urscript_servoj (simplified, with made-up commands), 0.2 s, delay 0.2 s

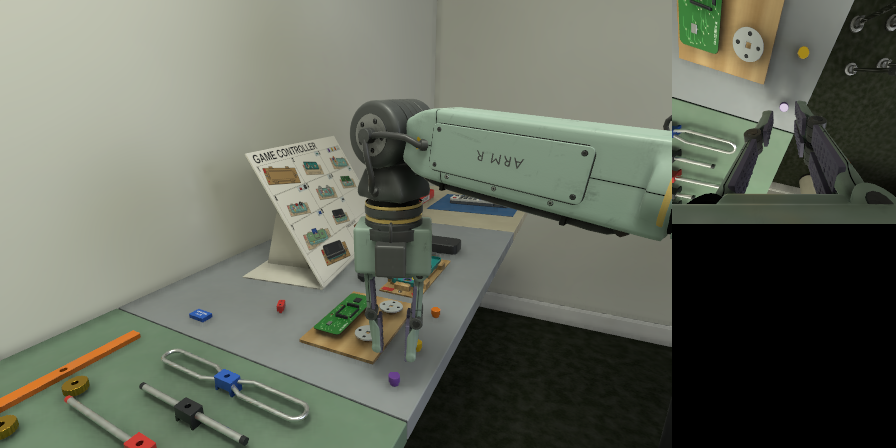R joints -74 94 80 113 83 97 55, 654 132 68, 0 0 -100, -100 9 0, 27. Torso joints 616. Base. Camera 657 561 342, 14 -95 -28, -99 -13 -4
servoj([-1.2894, 1.6359, 1.4024, 1.9750, 1.4424, 1.7003, 0.9604])
rq_move(198)
set_torso([0.616])
set_base([0.000, 0.000, 0.0000])

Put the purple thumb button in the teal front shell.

servoj([-1.2913, 1.6307, 1.4207, 1.9791, 1.4533, 1.6852, 0.8561])
